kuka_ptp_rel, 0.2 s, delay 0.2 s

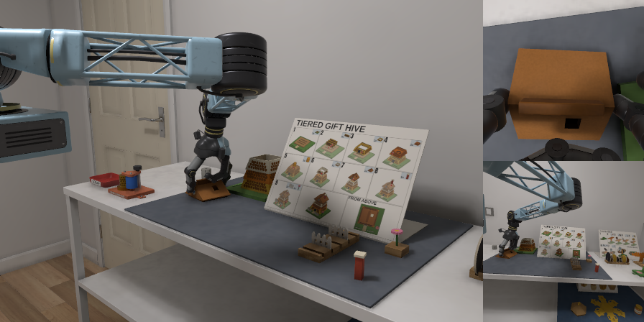R joints 44 92 75 100 91 -61 -113, 748 100 53, 7 26 -96, 97 -22 2, 103, tips 0 -66 176, 30 85 178, 0 60 179, -30 -25 119. Torso joints 662. Camera -246 -942 443, 73 65 -22, 66 -75 -2

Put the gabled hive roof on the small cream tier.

PTP_REL {A1 0.49, A2 -2.24, A3 1.09, A4 1.45, A5 0.40, A6 -0.29, A7 6.36}
GRIP(88.1)
